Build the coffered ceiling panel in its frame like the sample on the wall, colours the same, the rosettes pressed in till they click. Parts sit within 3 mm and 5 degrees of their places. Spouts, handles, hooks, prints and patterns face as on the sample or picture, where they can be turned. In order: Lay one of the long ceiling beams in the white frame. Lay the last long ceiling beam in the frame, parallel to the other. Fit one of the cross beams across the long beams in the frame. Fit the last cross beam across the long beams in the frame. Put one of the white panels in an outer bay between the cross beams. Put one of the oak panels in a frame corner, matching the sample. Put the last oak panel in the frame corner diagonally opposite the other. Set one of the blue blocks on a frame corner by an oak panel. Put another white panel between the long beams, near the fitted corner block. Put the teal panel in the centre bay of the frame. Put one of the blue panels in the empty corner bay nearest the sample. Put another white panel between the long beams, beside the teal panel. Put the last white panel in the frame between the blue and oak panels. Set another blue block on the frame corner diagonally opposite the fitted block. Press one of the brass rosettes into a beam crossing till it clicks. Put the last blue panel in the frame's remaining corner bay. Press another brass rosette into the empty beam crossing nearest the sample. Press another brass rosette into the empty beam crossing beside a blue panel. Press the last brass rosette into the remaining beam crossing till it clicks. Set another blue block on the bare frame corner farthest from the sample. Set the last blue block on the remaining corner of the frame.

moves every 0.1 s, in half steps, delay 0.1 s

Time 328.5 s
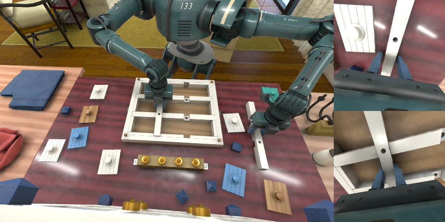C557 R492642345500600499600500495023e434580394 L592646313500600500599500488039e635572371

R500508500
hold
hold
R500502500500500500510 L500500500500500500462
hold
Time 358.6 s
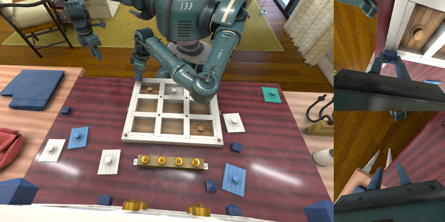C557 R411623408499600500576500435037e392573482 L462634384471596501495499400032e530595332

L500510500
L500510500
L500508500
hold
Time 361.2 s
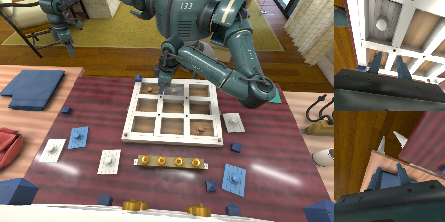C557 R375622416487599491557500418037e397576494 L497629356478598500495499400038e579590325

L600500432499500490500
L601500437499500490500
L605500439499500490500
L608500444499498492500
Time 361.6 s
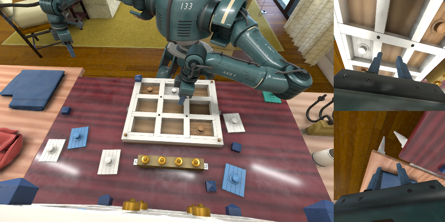C557 R375622416487599491557500418037e397576494 L519629342485599500495499400038e603585334

L611498450499498492500
L612498458499500490500
L615498467499500490500
L620500479499500490500
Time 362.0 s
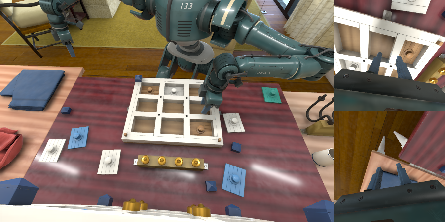C557 R375622416487599491557500418037e397576494 L543628332491600500495499400038e623578350

L622500494499500490500
L618498505499500492500e557466604
L614498509499500492500
L602498507
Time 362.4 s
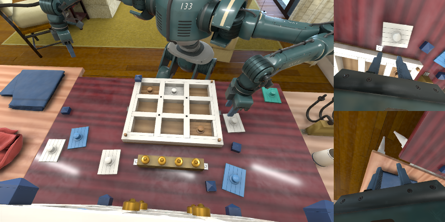C557 R375622416487599491557500418037e397576494 L568628331497600499495499400038e635571372

L578500506501500496500
L550500505
L522500503
L506500501
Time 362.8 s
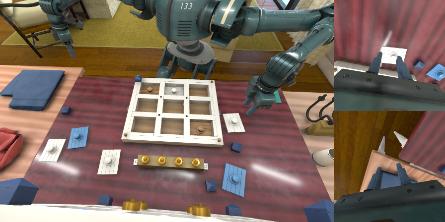C557 R375622416487599491557500418037e397576494 L583628332500600499495499400038e638567383

hold
hold
B500500502
B502500511
B504501525
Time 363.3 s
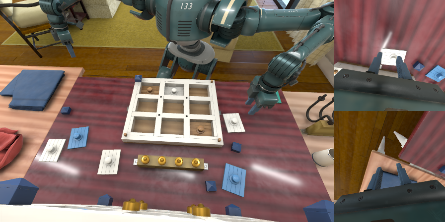C557 R375622414487599491558500418037e396576493 L584628333500600499496499400038e639567384

B506502540
B508503552
B510503562
B511503569
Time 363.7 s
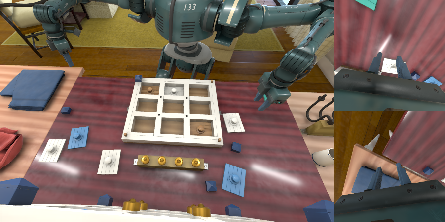C557 R380622390489599489569500428037e389576471 L599628339500600499511499401038e645567398

B511503573
B511503574
B511503571
B510503566
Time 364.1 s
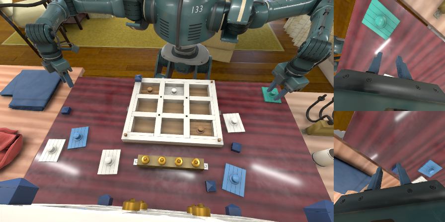C557 R393622355491599487583500444037e385576436 L618628353500600499532499405038e650567421

B508503556
B507502545
B505501532
B503501518
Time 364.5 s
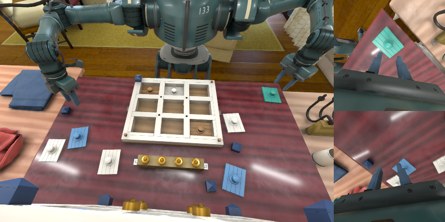C557 R406622335493599487590500456037e386576414 L628628365500600499545499411038e651567436

hold
hold
hold
hold
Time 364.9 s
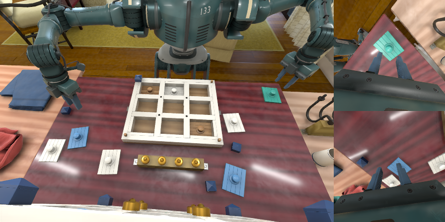C557 R407622333493599486590500457037e386576412 L629628365500600499546499411038e651567437

hold
R488504482 L500520500
R475510462 L500540502
R460520436 L500548500
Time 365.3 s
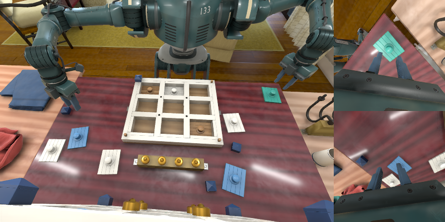C557 R404623330494599486590500457037e387576409 L629632366500600499546499411038e651567437

R448524419 L500544500500498498500
R440528407 L500528500
R436530403 L500510500500500500500
R438534405
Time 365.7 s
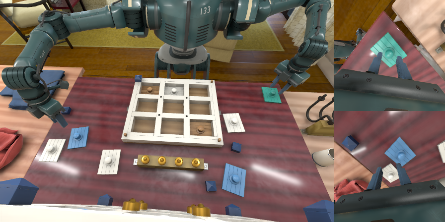C557 R392629311494599487590500457037e391576394 L629638366501600500546499411038e652566435

R445538414498498500500
R460540438
R477538463
R488522484
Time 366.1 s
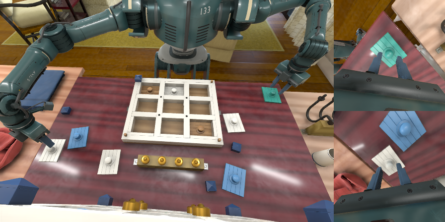C557 R384638297495599487591499458037e398580379 L629638365501600500546499411038e652566435

R497506494
R500500500500500502500
hold
R498504500
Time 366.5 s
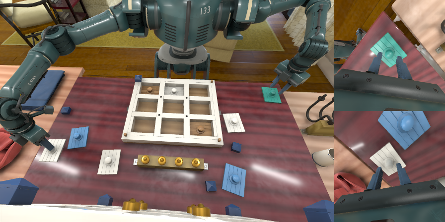C557 R384639297494599486591500458037e399580379 L629638366501600500546499411038e652566435

R497518496
R497532494
R497534494
R500528498500500500463
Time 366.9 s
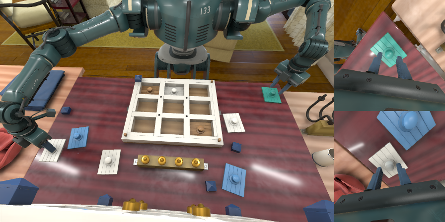C557 R383644296494599486591500458037e400582377 L629638365501600500546499411038e652566435

R500516500
hold
hold
hold
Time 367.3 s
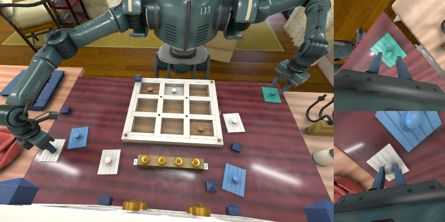C557 R383646296494599486591500458023e400583377 L629638366501600500546499411038e652566435

hold
R500496500
R502476502
R508452503500504500500
R528432514500514500500e483466520
R555424527500524500500
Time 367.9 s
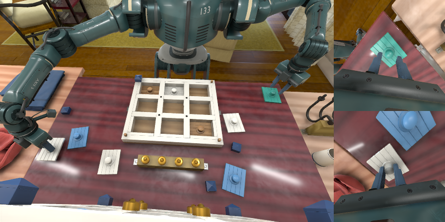C557 R384639296494599486590500456023e398579379 L629638366501600500546499411038e652566435

R583440545500538500500
R602466556502552500500
R611486559502558500500
R615496560500560498500
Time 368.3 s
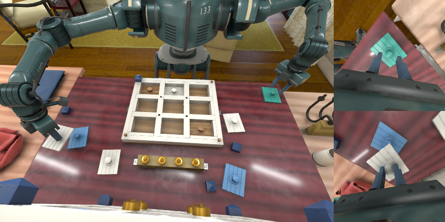C557 R402628306489599489572500431023e394575387 L629638366501600500546499411038e652566435

R615500562500560498500
R615502562502562498500
R617502562502562500500e511494479
R617502562500562500500e518492468
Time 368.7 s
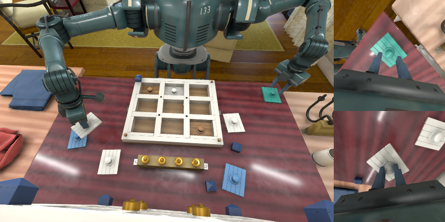C557 R426628319486599494536500407023e395575385 L629638366501600500546499411038e652566435

R619502560500562498500e523494461
R619502560500560498500
R619502560500560498500
R617504562500560498500
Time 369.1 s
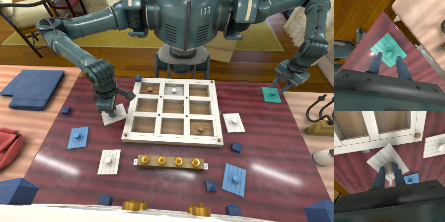C557 R451628332485599501492499400023e400574376 L629638366501600500546499411038e652567435

R611508559502552498500
R602514554502542500500
R574522538500528500500
R542528522500516500500
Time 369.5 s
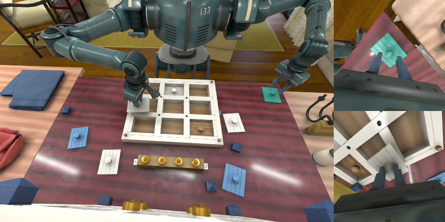C557 R473630344486599506459500409023e410575365 L629638366501600500546499411038e652567435

R517520508
R504508501500502498500
R500500500
hold
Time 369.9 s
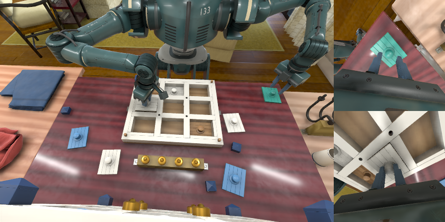C557 R477634346487599507454500411023e411577364 L629638366501600500546499411038e652567435

R500500500
R500502500 L498504500
R498504500 L496508499
R498508502 L496512497
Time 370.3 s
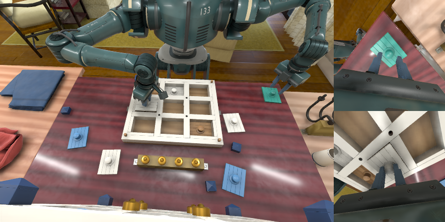C557 R477634346487599507454500411023e411577364 L629639365501600499546499411038e652567435

R500510500 L498512500
R500512500 L500512500
R500512500 L500512500
R500510500 L500510500
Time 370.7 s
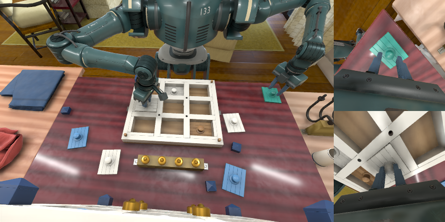C557 R477636346487599507454501411023e411578364 L629641365501600500546499411038e652567434

R500510500 L500510500
R500510500 L500512500
R500512500 L500512500
R500512500 L500512500
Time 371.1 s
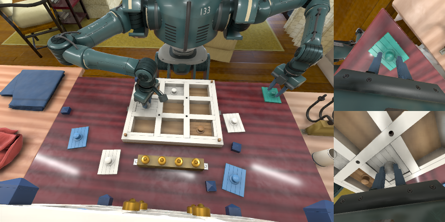C557 R477638346487599507454501411023e411579364 L629644365501600500546499411038e652567433

R500510500 L500512500
R500510500
R500512500 L500502500
R500512500e502496498
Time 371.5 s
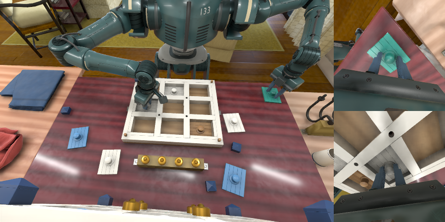C557 R477641346487599507454501411023e411581364 L629646365501600500546499411038e652567432

R500510500498500500500e500496500
R500506498
hold
R500500500
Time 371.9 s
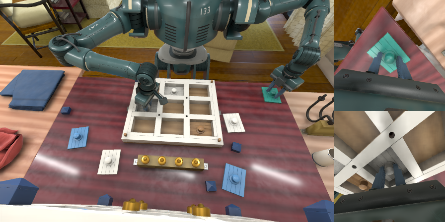C557 R477643346487599506454500411023e411580364 L629646365501600500546499411038e652567432

hold
R500500500500500500510 L500500500500500500462
hold
hold
hold
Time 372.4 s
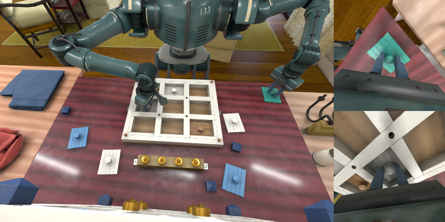C557 R477643346487599507454500411033e411580364 L629646365501600500546499411024e652567432

R500498500 L500498500
R500484500 L500482500
R500468500 L496462497500498500500
R489462494500498500500 L478444485500492500500
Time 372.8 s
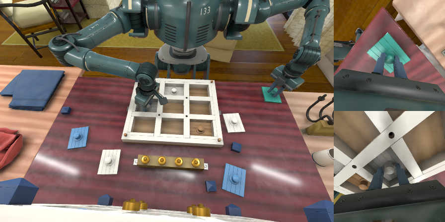C557 R477640346487599507454500411033e411579364 L629643365501600500547499412023e652567433

R474464486500496500505 L456436470500486500500
R445474473498490498500 L429448454500476500500
R418484461499484496500 L409470442500464500500
R404492451499480494500 L397486440502456500500
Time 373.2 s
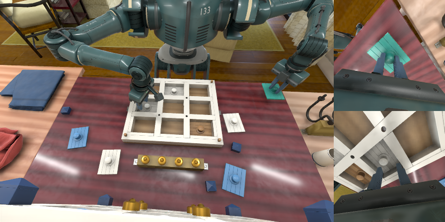C557 R468634342488599505459500409038e404576371 L617632358501600499559499419023e655572419

R398496448499478494500 L392496445502452500500
R396498448499478496500 L389500455500450500500e482546362
R394500448497478496500 L384500465498448500500e465536364
R394500448497476494500 L380500474500448502500
